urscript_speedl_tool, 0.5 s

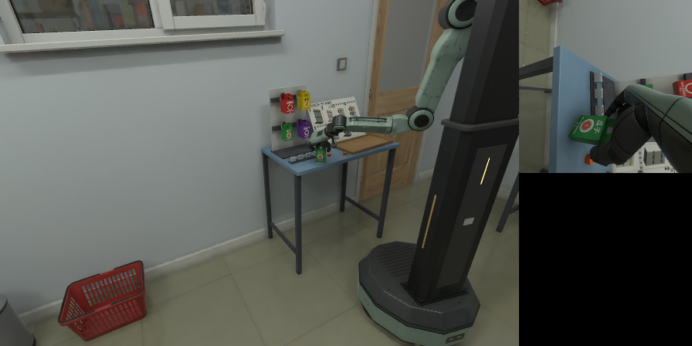R 317 543 1421, 28 78 55, -89 0 45, 45, tips 19 12 149, 20 100 150, 8 52 90, -14 49 79. Base. Camera 622, -3 43 90, 100 8 0

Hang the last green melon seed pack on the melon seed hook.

speedl(in_tool([0.001, 0.000, 0.000, 0.01, 0.01, 0.01]), a=5)
rq_move(179)
set_thumb([0.000, 0.014, 0.000])
set_index([0.000, -0.017, 0.000])
set_middle([0.000, 0.000, 0.000])
set_ring([0.000, 0.000, 0.000])
set_base([0.000, 0.000, 0.000])
